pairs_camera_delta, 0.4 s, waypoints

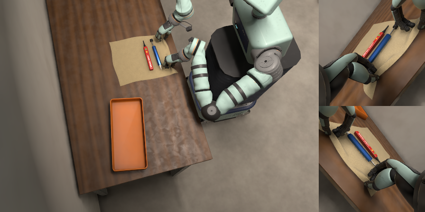R 18 -352 1438, -9 35 93, -92 32 -21, 12, tips 13 28 105, 17 55 105, 4 49 105. L 53 -205 1388, -9 34 94, 99 -7 12, 7, tips 13 -29 105, 18 -50 105, 4 -49 105. Base. Camera 1234, 9 -34 -93

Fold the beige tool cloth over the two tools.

R: position x=-2 y=+1 z=+4 rotation rx=+0.5 ry=+0.5 rz=+0.7 grip=-12 thumb thumb_x=+0 thumb_y=+8 thumb_z=-1 index index_x=+0 index_y=+0 index_z=+0 middle middle_x=+0 middle_y=-8 middle_z=+0 | L: position x=+0 y=+1 z=+3 rotation rx=-0.3 ry=+0.0 rz=+0.0 grip=-7 thumb thumb_x=+0 thumb_y=-9 thumb_z=+0 index index_x=+0 index_y=+8 index_z=+0 middle middle_x=+0 middle_y=+8 middle_z=+0 | base forward=+0 left=+0 turn_left=+0.0
